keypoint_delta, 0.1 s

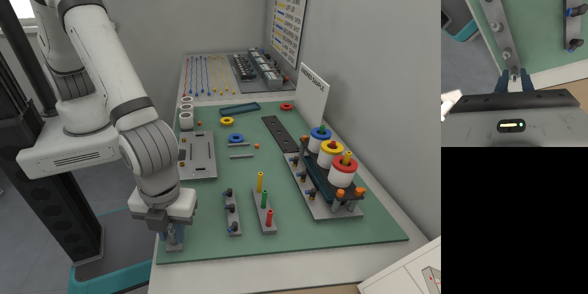R -114 430 284, -1 100 0, 99 1 -15, 26. Base. Camera 1302, -2 59 80, 100 3 0

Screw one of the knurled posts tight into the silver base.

R499506500501500500501500500
